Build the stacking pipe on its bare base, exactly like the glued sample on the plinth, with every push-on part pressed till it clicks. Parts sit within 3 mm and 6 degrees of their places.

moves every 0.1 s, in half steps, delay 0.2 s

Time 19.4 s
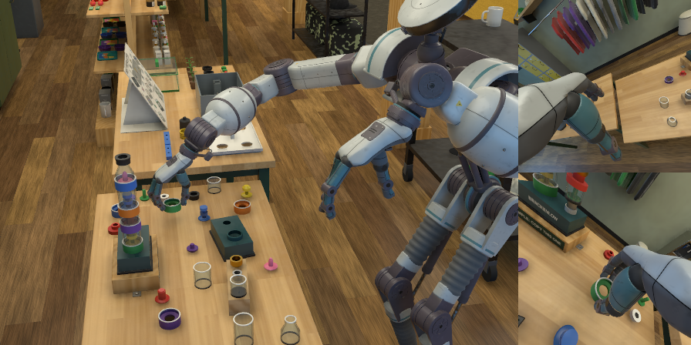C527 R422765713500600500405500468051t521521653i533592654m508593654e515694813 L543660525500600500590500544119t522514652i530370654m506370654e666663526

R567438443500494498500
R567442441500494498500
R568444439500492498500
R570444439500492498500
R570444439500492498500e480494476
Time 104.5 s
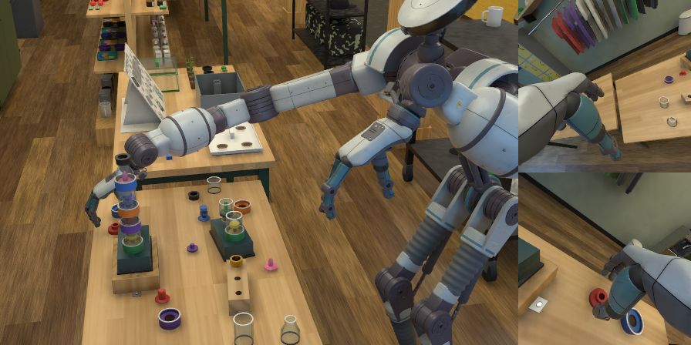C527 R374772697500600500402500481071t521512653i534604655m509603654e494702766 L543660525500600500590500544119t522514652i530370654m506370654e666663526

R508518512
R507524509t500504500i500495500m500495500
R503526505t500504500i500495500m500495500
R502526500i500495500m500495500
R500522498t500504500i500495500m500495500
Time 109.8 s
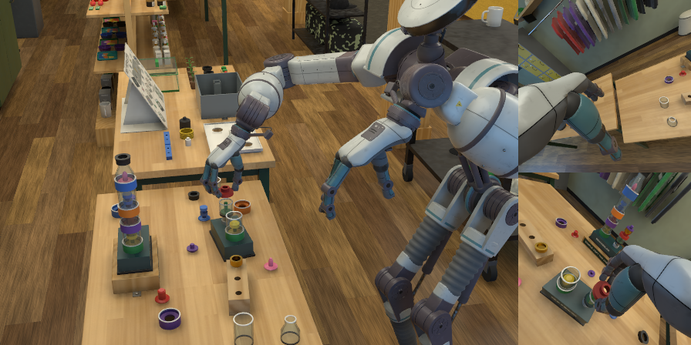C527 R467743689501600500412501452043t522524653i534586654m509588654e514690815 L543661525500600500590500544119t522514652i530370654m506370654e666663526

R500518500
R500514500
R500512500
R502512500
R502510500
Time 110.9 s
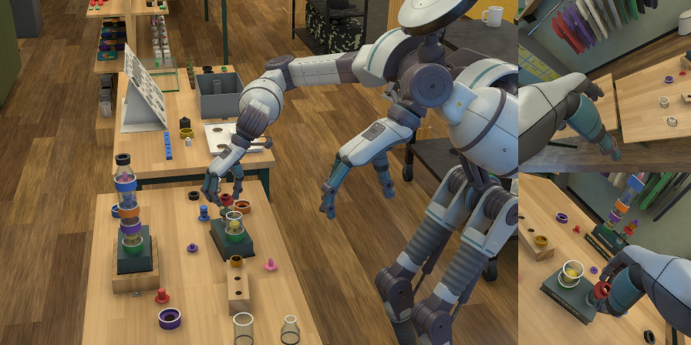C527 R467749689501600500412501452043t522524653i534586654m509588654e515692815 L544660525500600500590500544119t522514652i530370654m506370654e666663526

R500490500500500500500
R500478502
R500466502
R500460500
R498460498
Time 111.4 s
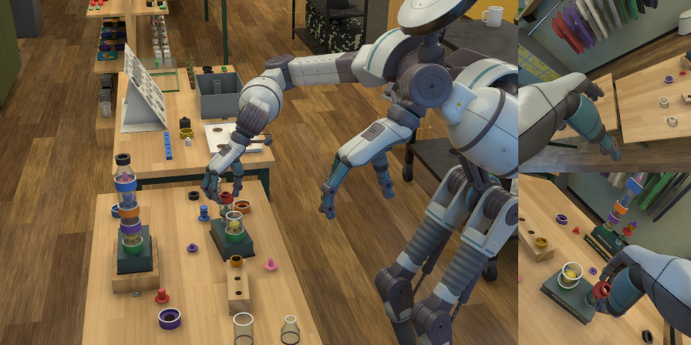C527 R467746689501600500412501452043t522524653i534586654m509588654e514691815 L543661524500600500590500544119t522514652i530370654m506370654e666663526

R498466500
R500478500
R500486500
R500492500
hold
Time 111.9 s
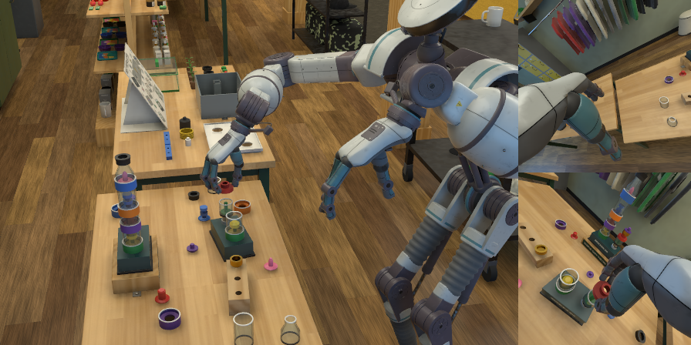C527 R467738689501600500412501452043t522524653i534586654m509588654e514688815 L543660525500600500590500544119t522514652i530370654m506370654e666663526

hold
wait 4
R500508500
R498518500
R498528500498500500500e504502503
R500534500
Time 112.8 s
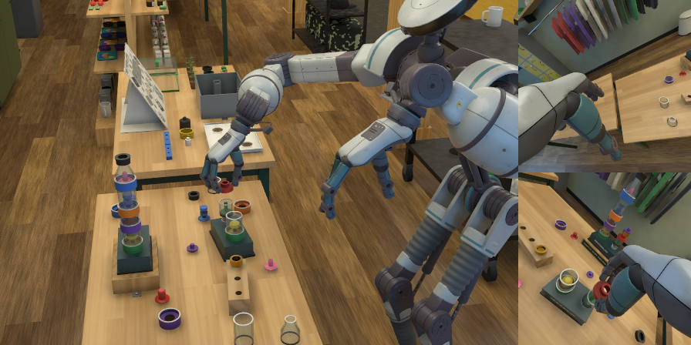C527 R467738689501600500412501452043t522524653i534586654m509588654e514688815 L544660525500600500590500544119t522514652i530370654m506370654e666663526

R500534502
R500532500
R500522500
R502518500
R500514500
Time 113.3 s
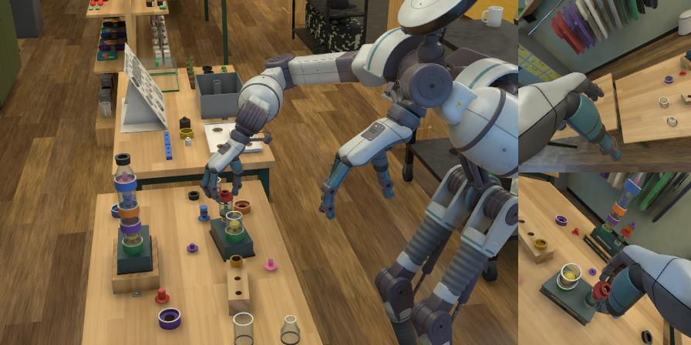C527 R467746689502600500412501452043t522524653i534586654m509588654e515690815 L543660525500600500590500544119t522514652i530370654m506370654e666663526

R500512500
R500510500
R502510500
R500510500
hold
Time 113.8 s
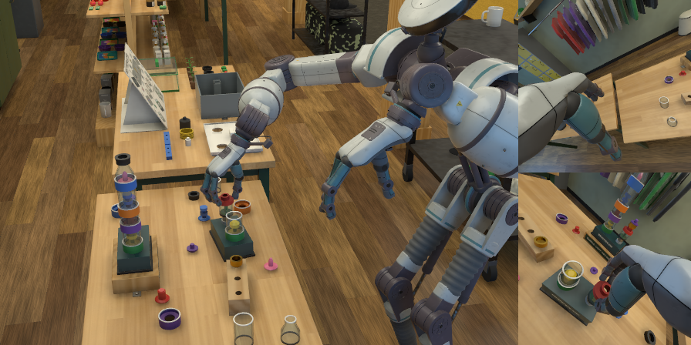C527 R467749689501600499412501452043t522524653i534586654m509588654e515691815 L544660525500600500590500544119t522514652i530370654m506370654e666663526

hold
hold
Rt500507499i500497499m500497499
R500498500t500502500i500499500m500499500
Rt500499500i500501500m500501500
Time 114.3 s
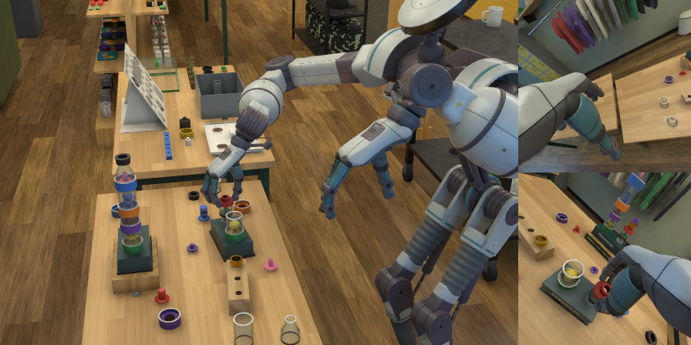C527 R467750689501600499412501452043t522524653i534586654m509588654e515692815 L544660525500600500590500544119t522514652i530370654m506370654e666663526

hold
Rt500499500i500501500m500501500
Rt500499500i500501500m500501500
R500492500t500497500i500503500m500503500
R500486500t500494500i500509500m500507500
R500476502i500510500m500508500
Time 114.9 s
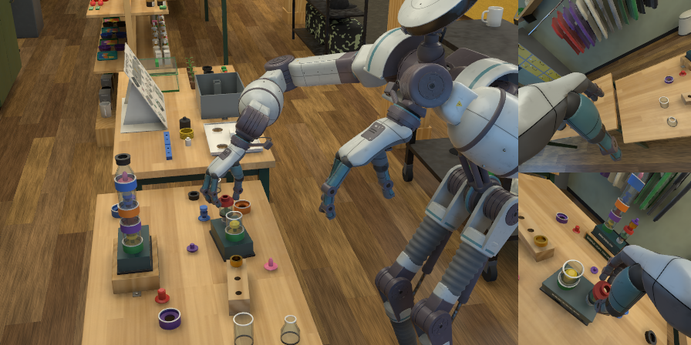C527 R467750689501600499412501452047t521521653i534587655m509590655e515692815 L544660525500600500590500544119t522514652i530370654m506370654e666663526

R500472500t500497500
R500474500t500501500m500502500
R500480500
R500490500t500501500
hold
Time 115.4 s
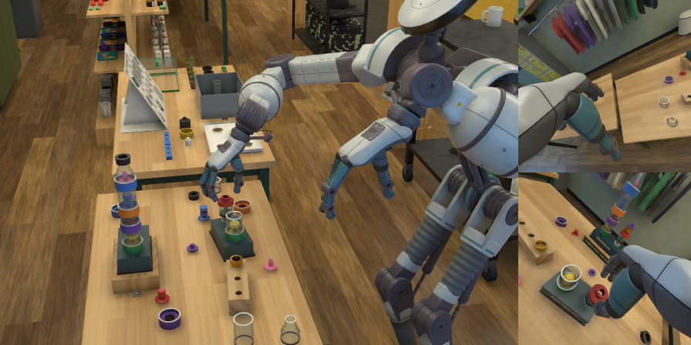C527 R467744690501600499412501452061t521517653i534598655m509598655e515690815 L544660525500600500590500544119t522514652i530370654m506370654e666663526

hold
R500500500
R502498500t500502500i500498500m500498500
R506498503t500505500i500495500m500495500
R507498507502500502500t500505500m500495500
R505498507t500505500i500495500m500495500
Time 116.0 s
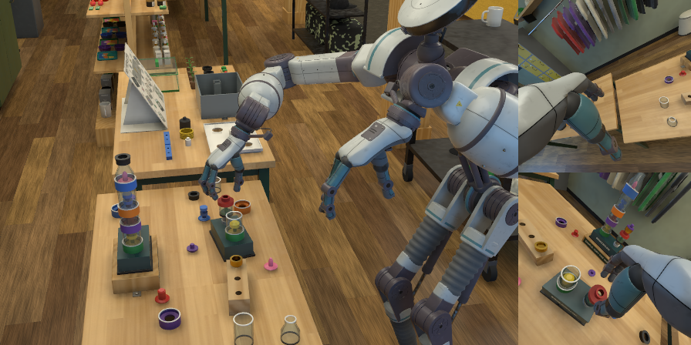C527 R467743690501600499412501452059t521518653i534597655m509597655e515690815 L543660525500600500590500544119t522514652i530370654m506370654e666663526

Rt500504500i500495500m500495500
Rt500504500i500495500m500495500
Rt500504500i500495500m500495500
Rt500504500i500495500m500495500
Rt500504500i500495500m500495500
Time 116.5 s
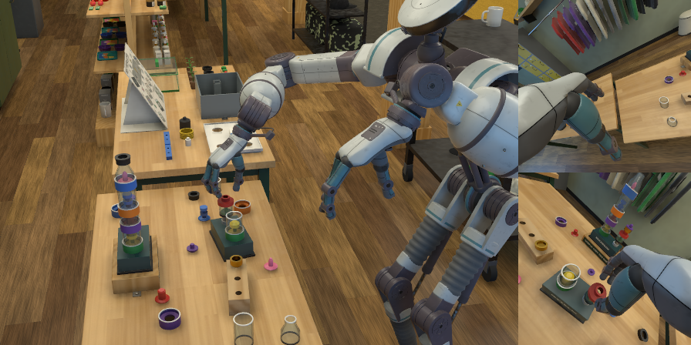C527 R468742691500600500412500452043t521525653i534589655m509589655e515689816 L544660525500600500590500544119t522514652i530370654m506370654e666663526

Rt500505500i500495500m500495500
Rt500505500i500495500m500495500
Rt500505500i500495500m500495500
Rt500505500i500495500m500495500
Rt500505500i500495500m500495500
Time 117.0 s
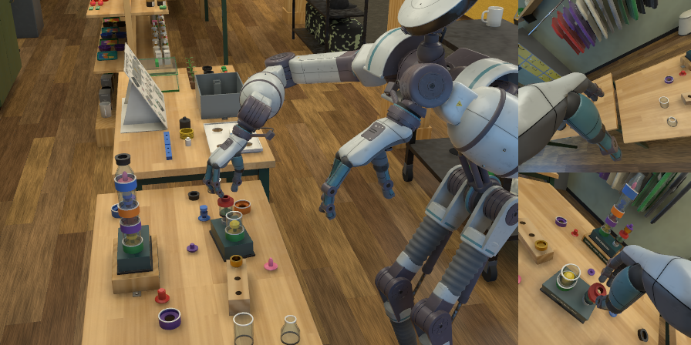C527 R468742691500600500412500452029t522532653i534581655m509581655e515689816 L544660525500600500590500544119t522514652i530370654m506370654e666663526

Rt500505500i500495500m500495500
Rt500505500i500495500m500495500
Rt500505500i500495500m500495500
Rt500505500i500494500m500494500
Rt499505500i500494500m500494500
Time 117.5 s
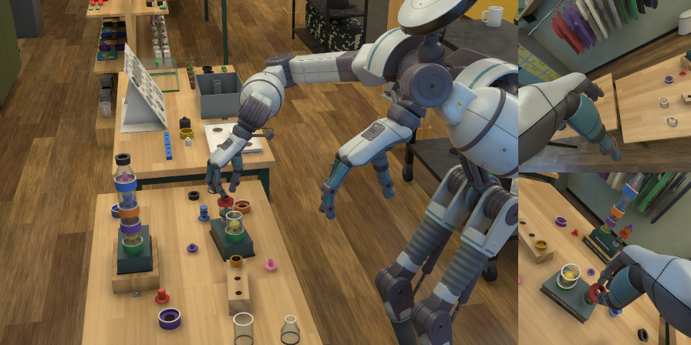C527 R468742691500600500412500452014t522539653i534573655m509573655e515689816 L544660525500600500590500544119t522514652i530370654m506370654e666663526

Rt499505500i500494500m500494500
Rt500505500i499495500m500495500
Rt500506500
R502502500t500506500
R502506500t500503499i500498499m500499499
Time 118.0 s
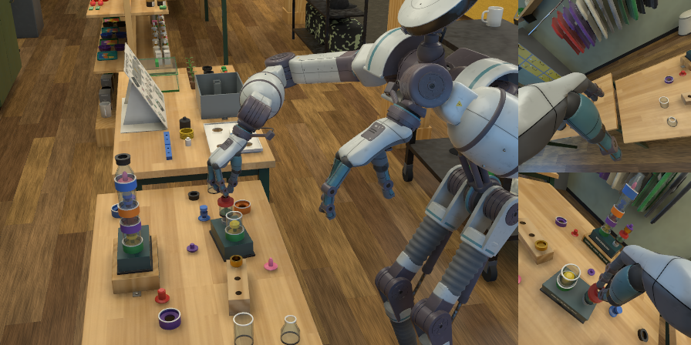C527 R468742691500600500412500452000t521546654i534565655m509565655e515689816 L543660525500600500590500544119t522514652i530370654m506370654e666663526

R500510500t500504499m500498499
R500516500t500504498i500498499
R500518500e500500500
R500522500t500503499
R500530502
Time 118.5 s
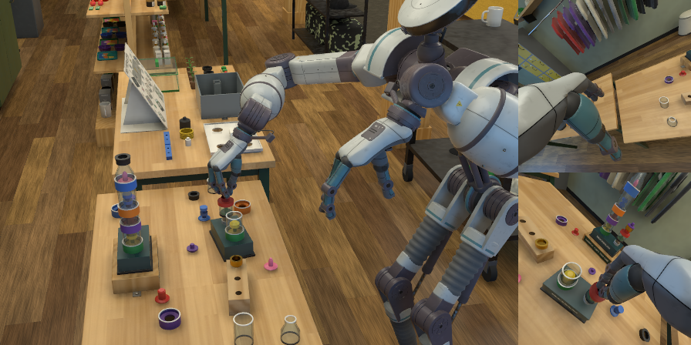C527 R468744690500600500412500452000t521550653i534563654m509563654e515690816 L544660525500600500590500544119t522514652i530370654m506370654e666663526

R502536502
R502540502
R501542504
Rt501508498i500501500m499500500
Rt501511497i500499500m500499499
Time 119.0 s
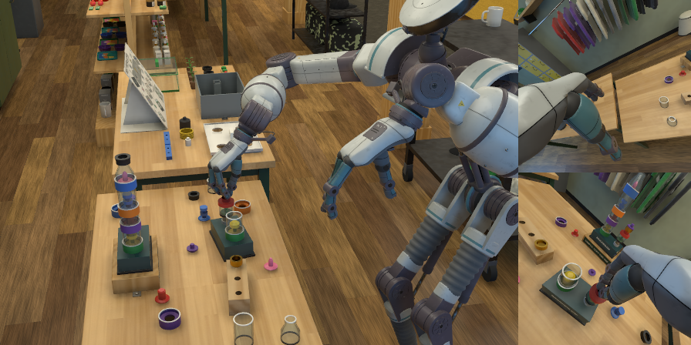C527 R468745690499600499412498452000t521549653i533560653m509561653e515690816 L544660525500600500590500544119t522514652i530370654m506370654e666663526

R501540504
Ri500496500m500496499
R501534504
R501526504
R501518504t501504499i500504501m500502501
R502512502i500505501
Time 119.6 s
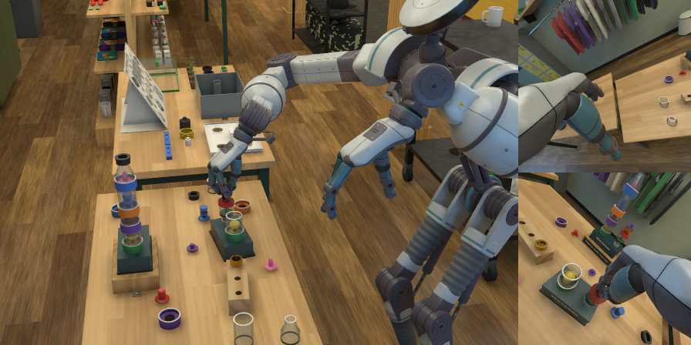C527 R468745690499600499412498452000t520549654i533558653m509561653e516690816 L544660525500600500590500544119t522514652i530370654m506370654e666663526

R502504502
R502498502t501506498i500501500m500500499
R500490502t501507498m500498499
R500484502t501507498i500498499
R500488500t501508498i499497499
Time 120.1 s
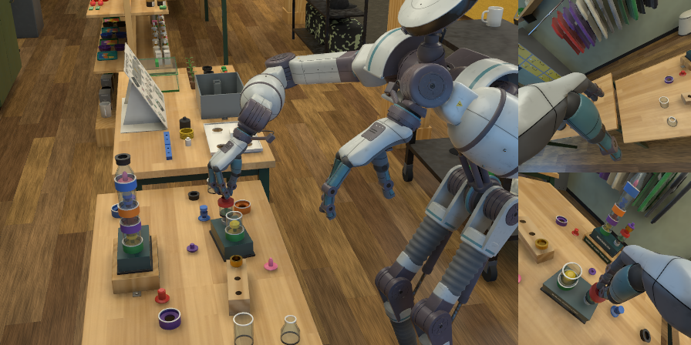C527 R468745690500600500412500452000t521550653i533563654m509563654e515690816 L544660525500600500590500544119t522514652i530370654m506370654e666663526

Rt501507498i499498499
Rt501506498
Rt500501500i501500500m499500500
Ri501500500
hold
Ri499500500m500499500
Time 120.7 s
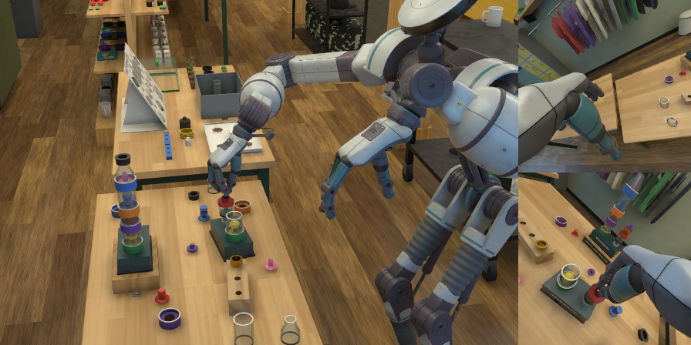C527 R468742691500600500412500452000t521551653i534564655m509564654e515689816 L543660525500600500590500544119t522514652i530370654m506370654e666663526

R500498500t501498499i500503500m501502500
R500490500t500484501i503517502m501517502
R497480493t500466501i501534502m501530502
R494474479t500462500i500531500m500532500
R487478459500498500500i498525498m500527498e472506465
R480490438i498514498e461516442
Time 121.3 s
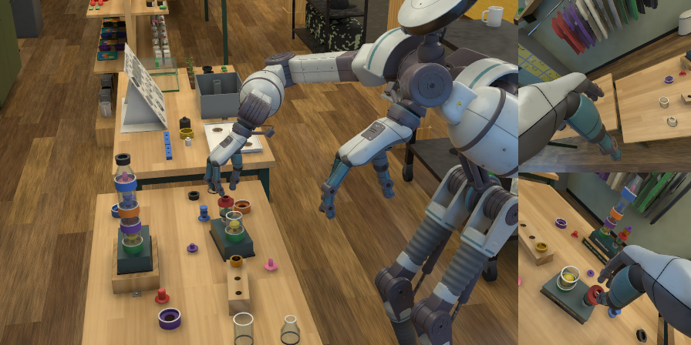C527 R468739690500600500412500452037t521529655i536587657m510585656e515689816 L544660525500600500590500544119t522514652i530370654m506370654e666663526

R474504418500498500500m500508499e455528423
R470516403500496500500e453536411
R467522397500494502500i500501500e454536403
R467522397
R467522397500496502500
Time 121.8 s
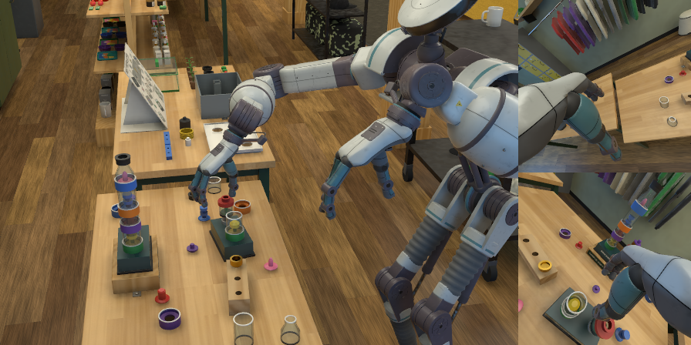C527 R461739670501600500414501449077t521509653i533606655m509606654e504694799 L543661525500600500590500544119t522514652i530370654m506370654e666663526

R468522395500496502500
R468524395500494502500
R468524395e477514399
R468524395500496502500
R468522395498496502500
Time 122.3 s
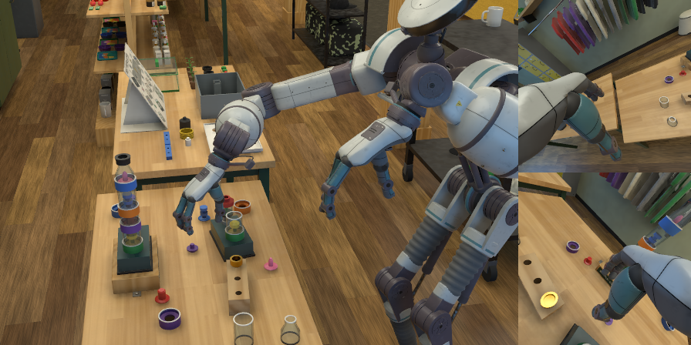C527 R452745642501600501416501445077t521509653i533606655m509606654e495702771 L544660525500600500590500544119t522514652i530370654m506370654e666663526

R468524395498496502500
R465522396500496502500
R468524395500494502500e498500394
R468526395e502496395
R467528397497496504500e508498394
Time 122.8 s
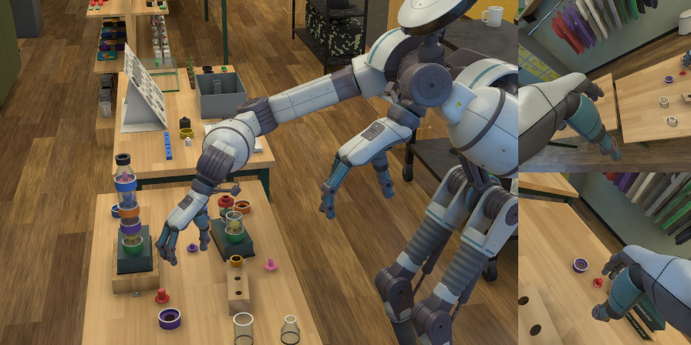C527 R443751614501600501418502442077t521509653i533606655m509606654e492705743 L543660525500600500590500544119t522514652i530370654m506370654e666663526

R469534401498496502500
R471542410498496502500
R475548425
R481550446499498504500
R487548467
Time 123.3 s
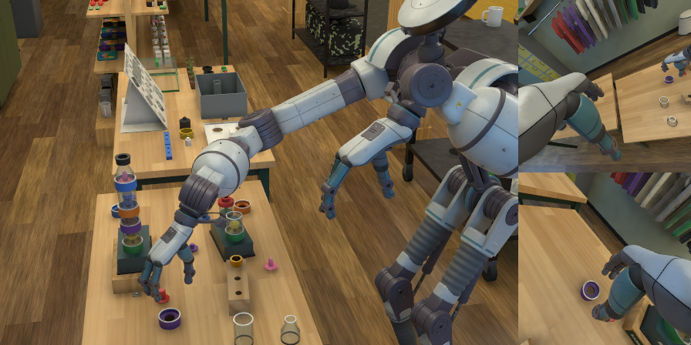C527 R435760588502600501421502439077t521509653i533606655m509606654e495704714 L544660524500600500590500544119t522514652i530370654m506370654e666663526

R491542482
R495530493
R498518500
hold
hold
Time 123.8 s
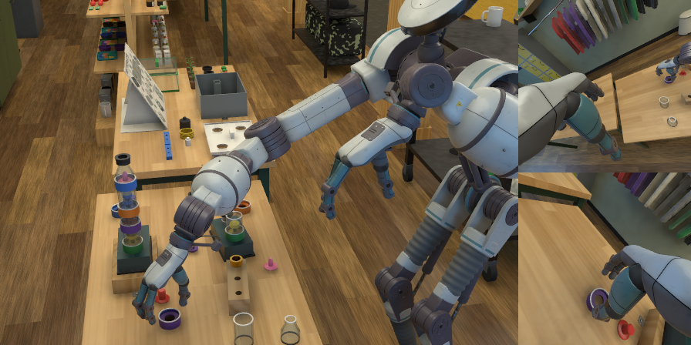C527 R433771581500600501421501439077t521509653i533606655m509606654e500707701 L543660525500600500590500544119t522514652i530370654m506370654e666663526

hold
hold
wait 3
R503504509t500503500i500497500m500497500
R507510517t500505500i500495500m500495500
R507518519t500505500e495506528
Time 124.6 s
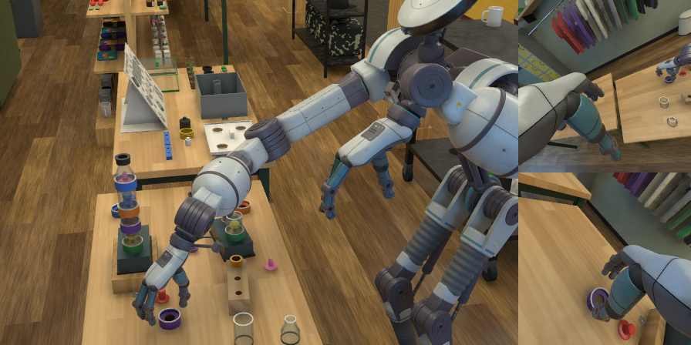C527 R433771581500600500421500439077t521509653i533606655m509606654e500707701 L544660525500600500590500544119t522514652i530370654m506370654e666663526

R505520517t500505500i500495500m500495500
R502522511t500504500i500495500m500495500
R502526502t500504500i500495500m500495500
R500520500t500504500i500495500m500495500
R502512498t500504500i500495500m500495500
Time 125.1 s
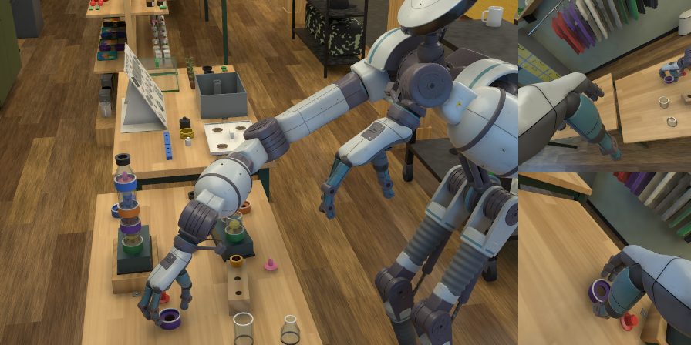C527 R434776585500600500421500439062t522516653i533599655m509599654e499709706 L543660525500600500590500544119t522514652i530370654m506370654e666663526

R500506500t500504500i500495500m500495500
Rt500504500i500495500m500495500
Rt500499500i500495500m500501500
Rt500502500i500499500m500499500
Rt500508499i500498499m500497499
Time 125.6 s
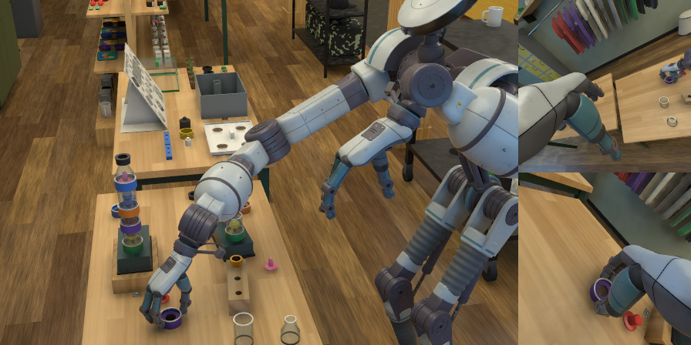C527 R434779585500600500421500439053t522519653i533592655m509593654e500711706 L544660525500600500590500544119t522514652i530370654m506370654e666663526

Rt501513498i500497499m500495498
Rt501513498i500496499
Rt501512499i499494500m499493499
R500498500i499493499
R500492500
R502484502i500494499
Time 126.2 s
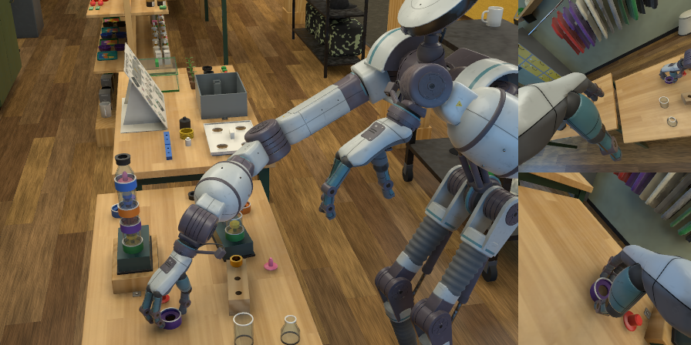C527 R434779585500600500421500439051t522521653i534592655m509593654e500711706 L543660525500600500590500544119t522514652i530370654m506370654e666663526

R503468507
R506456513
R513444531
R522438547500502500500e476484565
R527438564500504498500e476484581
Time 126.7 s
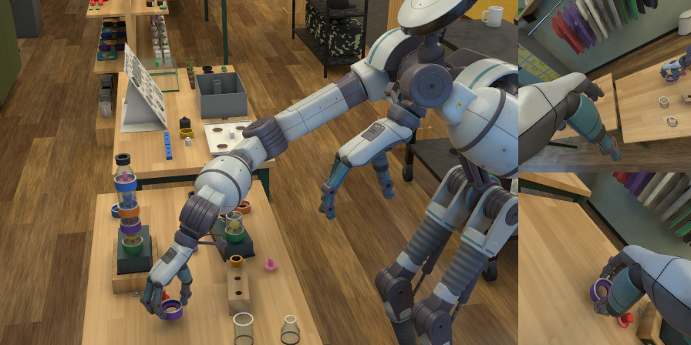C527 R435771587500600500421500439051t522520653i534591654m509592655e498709709 L543661524500600500590500544119t522514652i530370654m506370654e666663526

R533442577500504498500e480488590
R538450584500504498500e485494597
R540454586500506498500e489492596
R541460588500506498500
R541458590500504498500
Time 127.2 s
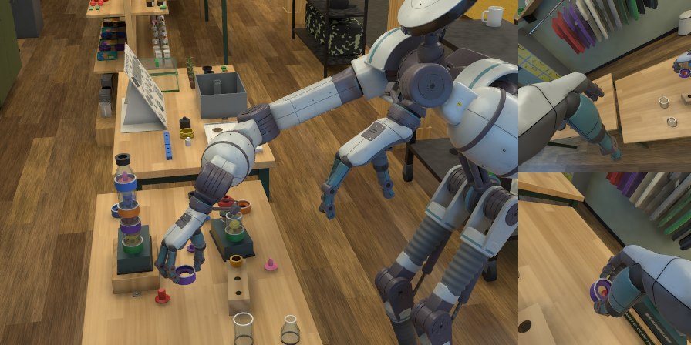C527 R444756606499600500419499441051t522520653i534591654m509592655e493706731 L543661525500600500590500544119t522514652i530370654m506370654e666663526

R543462591502504498500
R541460590502506498500e501484586
R541460588503506496500e503478586
R541460590501506496500e508478585
R541460590e512478585
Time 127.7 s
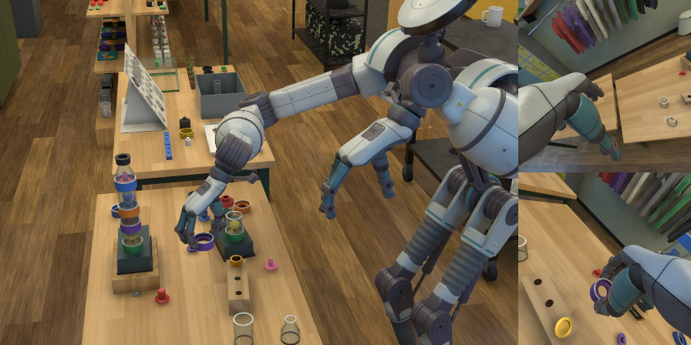C527 R456745629499600499416499446051t522520653i534591654m509592655e493704755 L543661525500600500590500544119t522514652i530370654m506370654e666663526

R541462590502504498500e516478584
R541462588502506498500e516476580
R540466584e519474578
R535474577500504498500
R529480568500504498500
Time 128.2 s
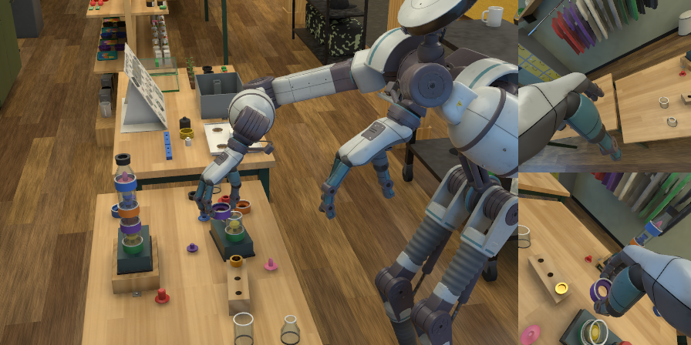C527 R467735653499600499414499449051t522520653i534591654m509592655e496699778 L544661525500600500590500544119t522514652i530370654m506370654e666663526

R525496553503504496500
R518508538
R510514522
R505514509
R500508502
